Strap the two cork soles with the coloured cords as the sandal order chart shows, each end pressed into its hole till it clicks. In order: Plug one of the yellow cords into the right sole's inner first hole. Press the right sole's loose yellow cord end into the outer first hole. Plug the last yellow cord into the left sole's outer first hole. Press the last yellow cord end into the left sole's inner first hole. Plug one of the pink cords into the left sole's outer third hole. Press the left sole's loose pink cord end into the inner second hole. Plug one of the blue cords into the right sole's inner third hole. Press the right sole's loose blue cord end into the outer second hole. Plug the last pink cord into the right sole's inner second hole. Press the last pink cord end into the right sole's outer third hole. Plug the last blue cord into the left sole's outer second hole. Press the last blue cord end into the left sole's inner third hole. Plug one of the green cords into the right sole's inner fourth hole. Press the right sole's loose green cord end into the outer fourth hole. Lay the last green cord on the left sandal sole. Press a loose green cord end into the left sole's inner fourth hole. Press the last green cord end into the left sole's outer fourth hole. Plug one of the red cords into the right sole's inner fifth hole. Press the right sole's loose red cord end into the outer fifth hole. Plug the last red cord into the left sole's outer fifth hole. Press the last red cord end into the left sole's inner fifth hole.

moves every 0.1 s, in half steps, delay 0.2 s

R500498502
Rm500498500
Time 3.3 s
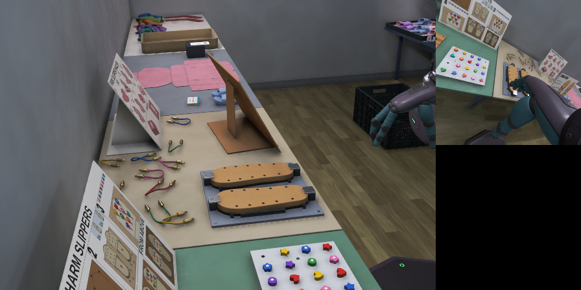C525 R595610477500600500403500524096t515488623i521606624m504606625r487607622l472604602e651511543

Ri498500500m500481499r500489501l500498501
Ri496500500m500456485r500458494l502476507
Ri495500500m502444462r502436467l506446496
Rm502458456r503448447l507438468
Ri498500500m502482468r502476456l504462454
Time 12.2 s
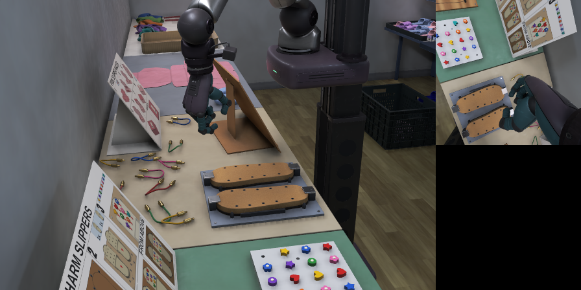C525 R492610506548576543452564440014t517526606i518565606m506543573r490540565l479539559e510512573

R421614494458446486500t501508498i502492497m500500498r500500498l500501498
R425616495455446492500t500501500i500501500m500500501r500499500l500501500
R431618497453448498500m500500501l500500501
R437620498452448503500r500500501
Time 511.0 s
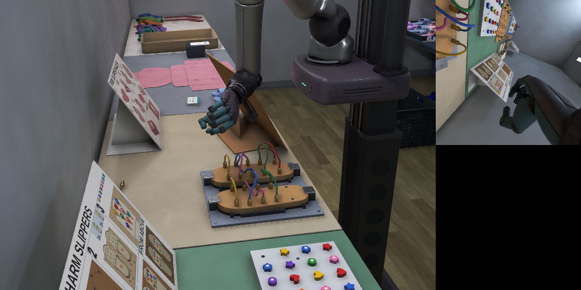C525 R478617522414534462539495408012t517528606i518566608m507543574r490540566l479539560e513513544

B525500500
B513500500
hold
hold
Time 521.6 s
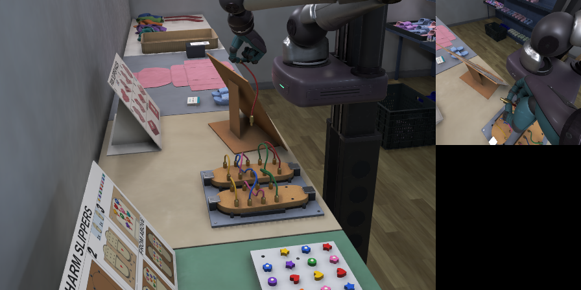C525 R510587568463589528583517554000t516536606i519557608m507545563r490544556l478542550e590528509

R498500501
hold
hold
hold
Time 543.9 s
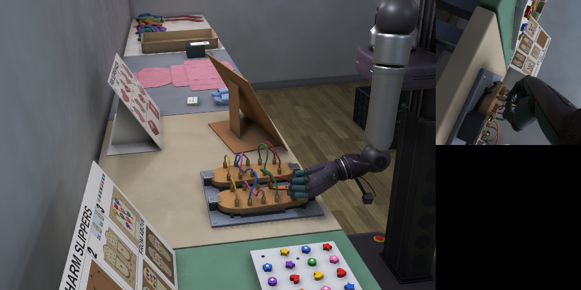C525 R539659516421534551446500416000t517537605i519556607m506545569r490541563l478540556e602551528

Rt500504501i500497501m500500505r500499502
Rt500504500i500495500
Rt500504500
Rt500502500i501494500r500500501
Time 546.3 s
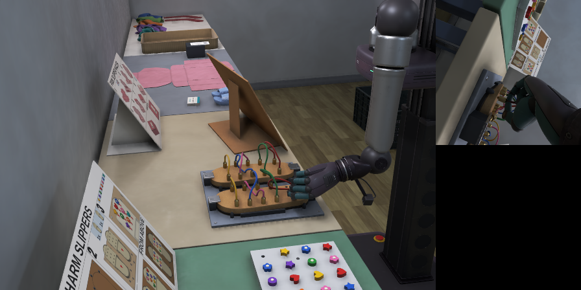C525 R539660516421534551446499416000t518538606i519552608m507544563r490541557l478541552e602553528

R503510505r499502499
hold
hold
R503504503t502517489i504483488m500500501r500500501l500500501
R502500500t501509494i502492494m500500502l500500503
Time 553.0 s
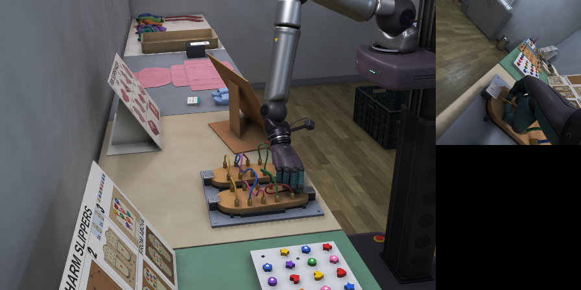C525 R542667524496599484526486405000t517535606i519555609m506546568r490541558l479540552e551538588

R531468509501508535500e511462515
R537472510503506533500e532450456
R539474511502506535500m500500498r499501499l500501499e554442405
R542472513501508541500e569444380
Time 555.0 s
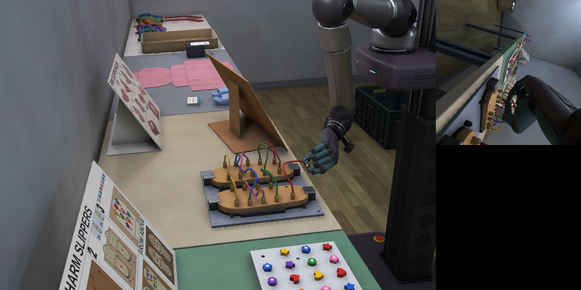C525 R550656535414543474529500404000t517535606i519555609m506545563r490542556l478542551e568548552

R443508471505494485500
R452506465505498485500
R466504468
R482502480501500494500
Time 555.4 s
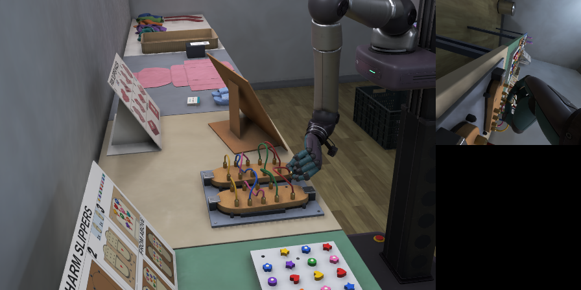C525 R541659532417548472532500405000t517535606i519555609m506545563r490542556l478542551e567546554

hold
hold
hold
R501500506494498509500
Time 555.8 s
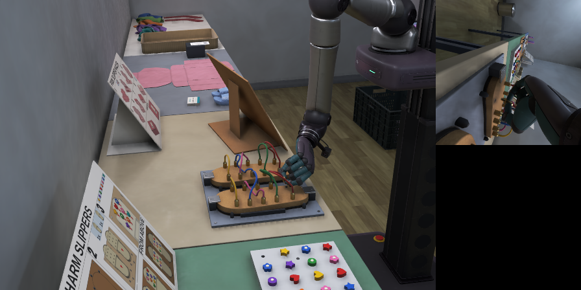C525 R536660527420553472533500405000t517535606i519555609m506545563r490542556l478542551e567543554

R502502509487494520500
R503506515482492527500
R503508515479492528500
R502510511485494521500
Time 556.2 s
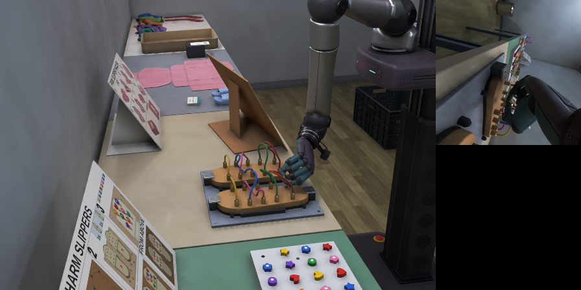C525 R536660528417547469534498406000t517535606i519555609m506545563r490542556l478542551e567546554

R503510507491498512500
R502508502
R503506503
R502504502
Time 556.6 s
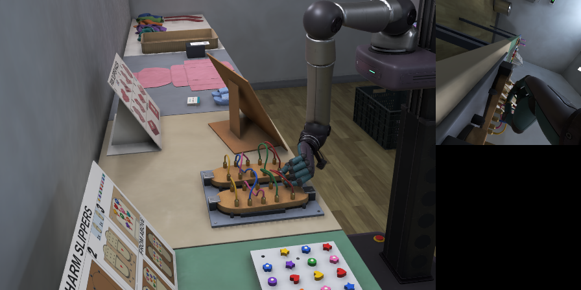C525 R536662529414534463538495407000t517535606i519555609m506545563r490542556l478542551e564557554

hold
R503502505
R505502505
R505502505
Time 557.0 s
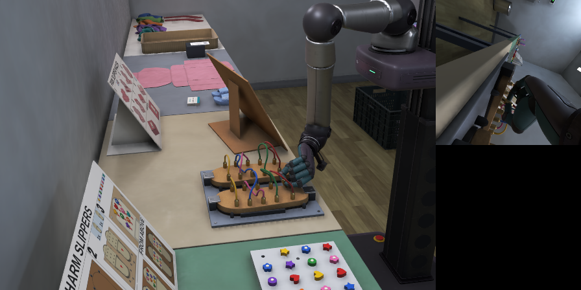C525 R536662529413534463537495407000t516535606i519555609m506545563r490542556l478542551e564558554

R507502506
R509502506
hold
R509502504
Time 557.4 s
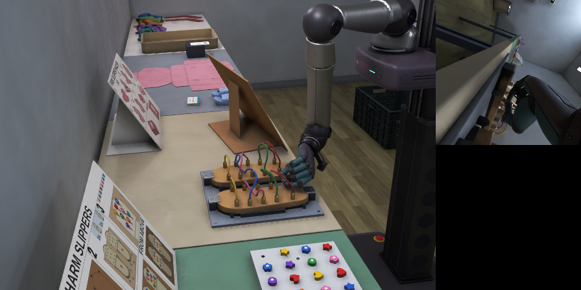C525 R536663529413534463537495407000t516535606i519555609m506545563r490542556l478542551e564558554

R511502505
R513502505
R511504505
R507506504
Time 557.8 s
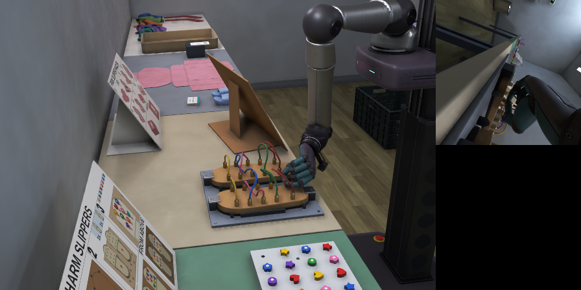C525 R537663530413533463537495407000t515535606i519555609m506545563r490542556l478542551e564558554

R502506502
R502506502
R503506505
hold
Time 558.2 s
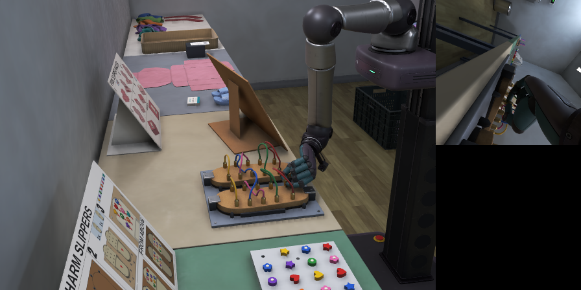C525 R537663530413534463537495407000t515535606i519555609m506545563r490542556l478542551e564559554

hold
hold
hold
hold
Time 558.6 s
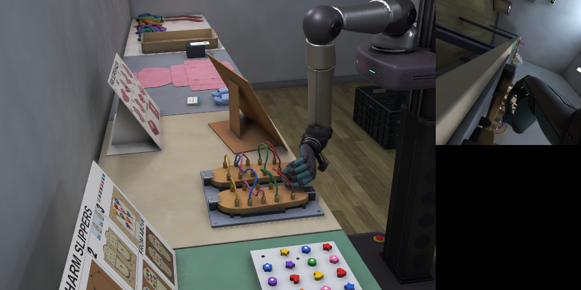C525 R537663530413534463538495407000t515536606i519555609m506545563r490542556l478542551e564559554

R503502503t505515491i503484489r500501500
Rt505513493i503486491
R505502503t504511495i502488493
R509502504t504509495i502489493
Rt504508496i502490494
Ri501491494
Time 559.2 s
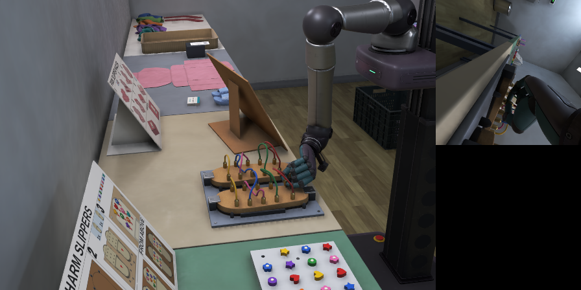C525 R537663530413534463537495407000t516535606i519555609m506545563r490543556l478542551e564559554

R503502503i500491495
R501504504t503507497
R500502502i501492495
hold
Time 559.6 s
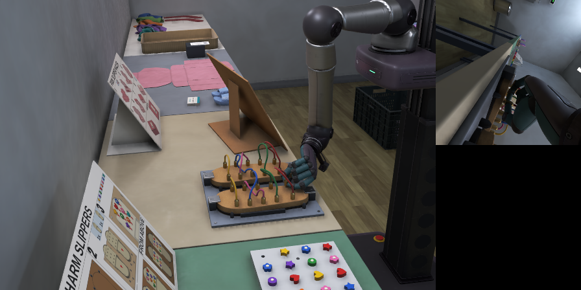C525 R538664530413534463537495407001t516535607i518555609m506545563r490543556l478542551e564559554

Ri502493496
Ri501493496
hold
hold
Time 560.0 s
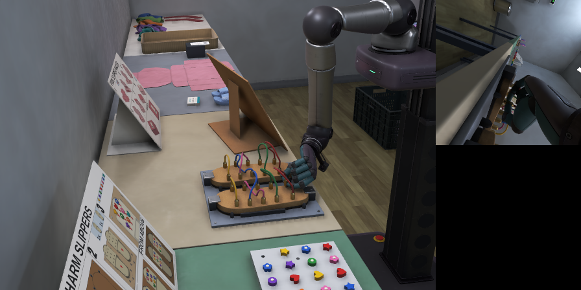C525 R538664530413534463537495407001t517535607i520555609m506545563r490543556l478542551e564559554

R502502502t503512494i502489493m500499501r500500501l501499501
Rt504518490i504483488
R503504503t504521487i504481485l500500501
R503506503
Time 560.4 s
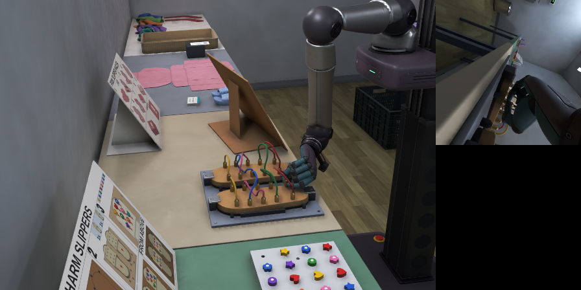C525 R538664530413534463537495407000t517535606i519555609m506545563r490543556l478541551e564560554

Rm500501499r500500499l500501500
Ri504480485
R503506503
hold
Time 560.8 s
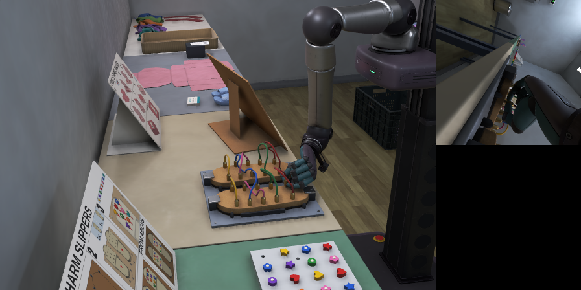C525 R538664530413534463537495407000t516535606i519555609m506545563r490543557l478542552e564560554

R502504502
R502500500t503516491i503484489
Rt501506497i501494497
R502496500t500499500i500501500
R498488500t500497500i500503500
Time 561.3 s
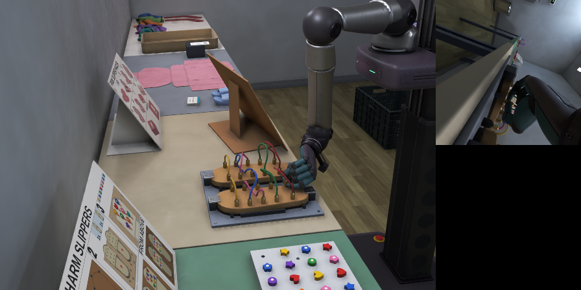C525 R538664530414534463537495407000t516535606i519555609m506545563r490543556l478542551e564560554

R495476497t500495500i499505500
R493468496t501494501i499508499m500499505r500499502l500498503
R496470499t501495500i499506499m500498507r500498506l500499503
R500480502t501501500i500502499m500498507r500499504l500499504
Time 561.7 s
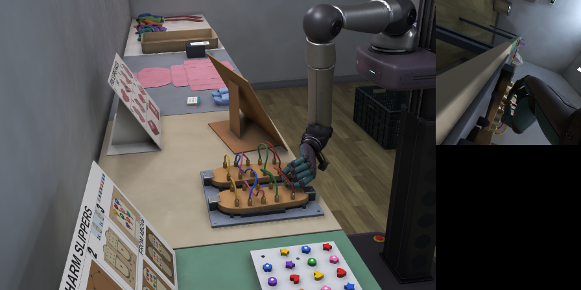C525 R537662529414534463537495407006t516531606i518559609m506545563r490543556l478542551e564558554

Rm500500506
Ri500499500m500500505r500500502l501498504
Rt500505500i500495500r500499505l501498504
hold
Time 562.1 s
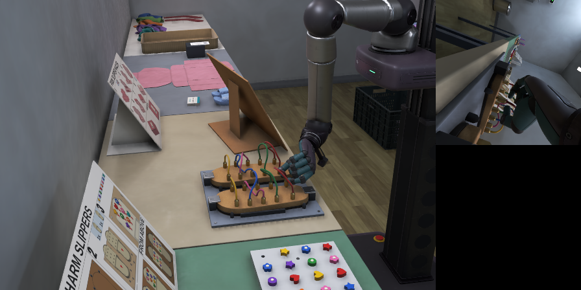C525 R537659529414534463537495407008t517531607i518563608m506544572r490541561l478540556e564554554

Ri500495500
Rt500502500i501495500
Rt500502500i501495500
Rt500502500i501495500
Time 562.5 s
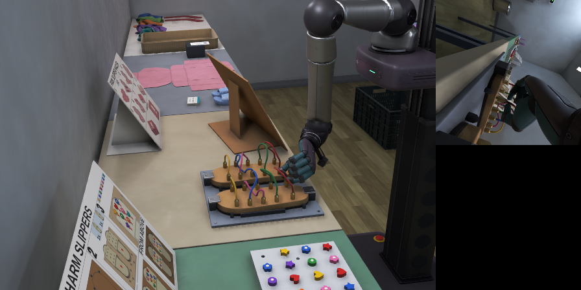C525 R537659529414534463537495407001t517535607i518558608m506543574r490540566l479539559e564554554

Rt500503499i500495499
Rt500503500i500495499
Rt500504500i500495499
Rt500500499i500497499
Rt501508495i502492495m500500499r500500499l500501499
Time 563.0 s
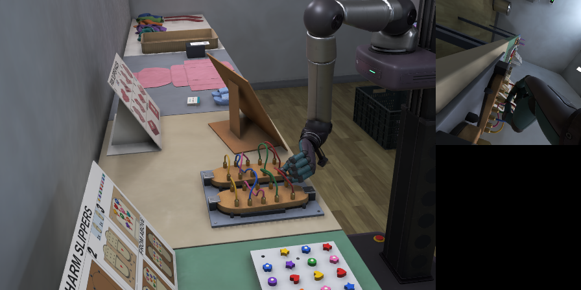C525 R537659529414534463537495407000t517536607i519553609m506543574r490540566l479539559e564554554

Rt502516490i503485489m500500497r500500497l501501498
Rt503522486i504481485l501501497
R503500503t502519488i502483487m500500497r500500497
R503504503t502515492i502487491m500500497r500500497l501500498
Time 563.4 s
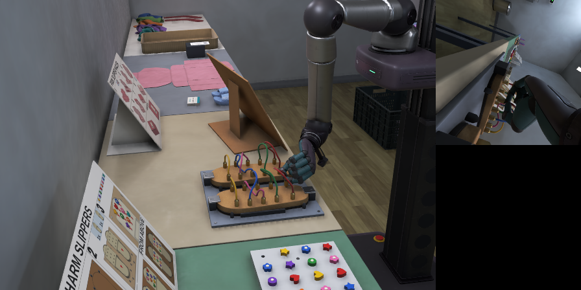C525 R537659529413534463537495407000t518537606i520551608m506543572r490540564l479539558e564554554

Rt501509496i501492495m500500497l500500498
R503506503t502510495i502491494m500500497r500500497l500500498
R503508505t502512494i502489493m500500497l500500498
R503510505t502514492i502487491m500500497r500501497l500501498
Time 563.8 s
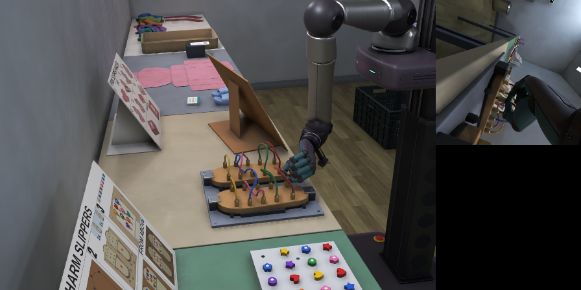C525 R537659529413534463537495407000t517539606i520551608m506543568r490540561l479540555e564555554

R503512505t503515490i504485489m500500497l500501498
R503514505t503517489i504484488r500501498l500501498
R503516505t503518488i504482487m500501498r500501498
R503518507l500501499
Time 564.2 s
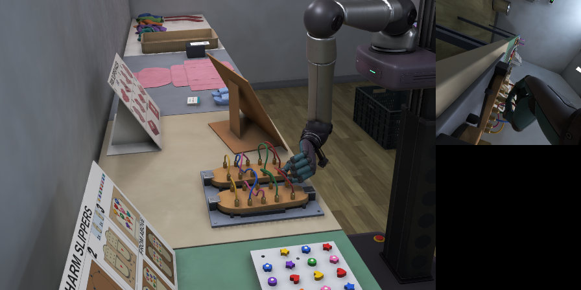C525 R537659529413534463538494407000t517540605i519551607m507543565r490541558l478541553e564555554

Rm500501499r499501499l500501499
R503518507i504482487r499502499
hold
Rr500501500
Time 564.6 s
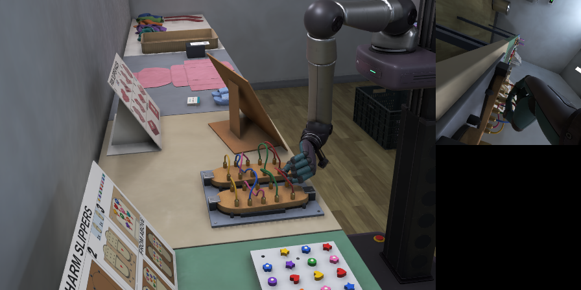C525 R537660529413533463538494408000t517540605i519551607m507545563r490542556l478542551e564556554

hold
hold
R501510506508500502500
R501502506512500503500
R499498506511500505500t503512492i503488491m500500502r500499502l500499501
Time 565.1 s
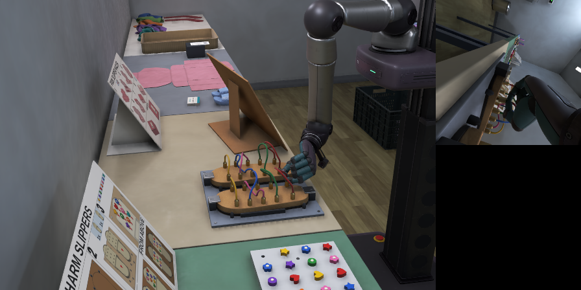C525 R537660529413533463538494408000t517540605i519551607m507545563r490543556l478542551e564556554

R499494506t501501499i500501498m500500504r500499503l501498505
Rt501493501i499510501m500498508r500498508l501497506
Rt500492501i498511501m500499509r500498507l501498507
Rt501492501i499510501
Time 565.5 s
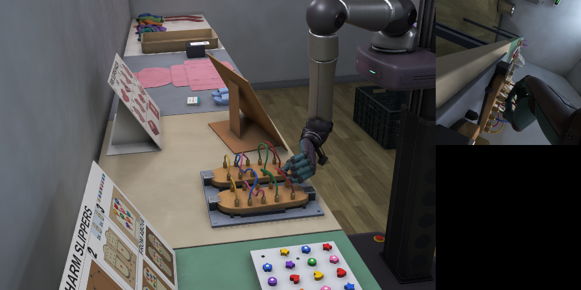C525 R537659530413534465537500407000t517539605i519554607m507544567r490542560l478540555e566553553

R502496500500500500500t500503501i500497501r500499503
Rt500504501i500496501
Rt500504500m500500501
Rt500503499i501494499
